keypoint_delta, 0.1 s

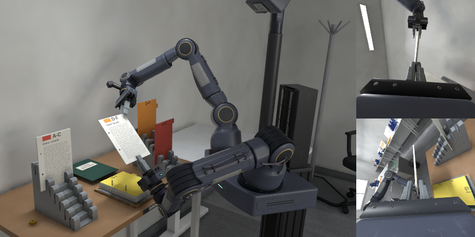R -217 394 1445, 1 50 -87, -58 71 40, 18. L -138 538 1306, -59 -71 40, -58 71 40, 3. Base. Camera 746, 1 27 96, 100 -4 0

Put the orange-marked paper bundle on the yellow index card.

R502482533498504501497503502 L515511495495508503488513507 B500500500
